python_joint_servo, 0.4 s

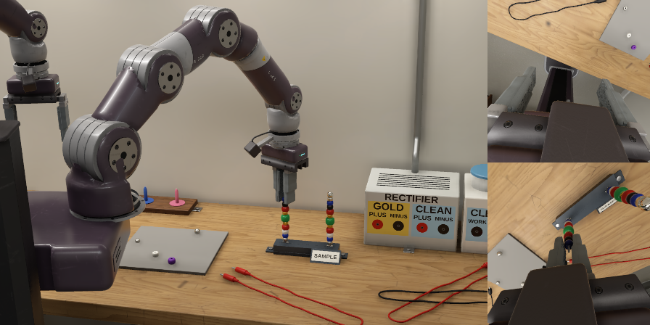R joints 41 48 11 78 0 42 0, 426 -508 136, 1 0 -100, -66 -75 0, 13. L joints -33 3 22 101 0 54 33, 351 -4 316, 0 0 -100, 0 -100 0, 94. Torso joints 819. Base. Camera -1230 -461 823, 94 2 -34, 1 -100 -3
right.servo_j([0.717, 0.845, 0.199, 1.358, 0.001, 0.729, -0.001])
right.gripper.move(0.013)
left.servo_j([-0.584, 0.051, 0.385, 1.758, 0.000, 0.948, 0.584])
left.gripper.move(0.094)
torso.move(0.819)
base.move(0.000, 0.000, 0.000)

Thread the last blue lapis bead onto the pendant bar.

right.servo_j([0.717, 0.843, 0.200, 1.360, 0.001, 0.728, -0.001])
right.gripper.move(0.023)
